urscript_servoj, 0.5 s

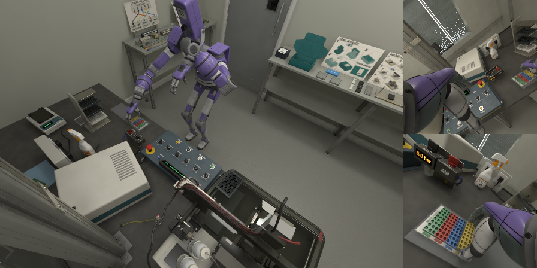R joints 73 22 -50 73 24 -63 40, 651 -124 793, 1 1 -100, 100 0 1, 68, tips 15 6 124, 24 88 126, 6 89 125, -10 42 56. L joints 111 51 -42 116 71 -110 50, 485 217 1179, 0 0 -100, -100 0 0, 96, tips 15 12 123, 21 -106 124, 4 -106 125, -13 -107 122. Torso joints 419. Base. Camera 1138 894 1855, -52 -38 -77, -64 76 5
servoj([1.2785, 0.3867, -0.8740, 1.2726, 0.4173, -1.0929, 0.6923]) # right
rq_move(74) # right
set_thumb([0.015, 0.006, 0.124]) # right
set_index([0.024, 0.088, 0.126]) # right
set_middle([0.006, 0.089, 0.125]) # right
set_ring([-0.010, 0.042, 0.056]) # right
servoj([1.9439, 0.8960, -0.7402, 2.0185, 1.2421, -1.9265, 0.8721]) # left
rq_move(0) # left
set_thumb([0.015, 0.012, 0.123]) # left
set_index([0.021, -0.106, 0.124]) # left
set_middle([0.004, -0.106, 0.125]) # left
set_ring([-0.013, -0.107, 0.122]) # left
set_torso([0.419])
set_base([0.000, 0.000, 0.0000])

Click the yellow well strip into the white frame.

servoj([1.2695, 0.3823, -0.8712, 1.2551, 0.4154, -1.0721, 0.6936]) # right
rq_move(114) # right
set_thumb([0.015, 0.011, 0.124]) # right
set_index([0.024, 0.085, 0.126]) # right
set_middle([0.006, 0.087, 0.125]) # right
set_ring([-0.010, 0.043, 0.056]) # right
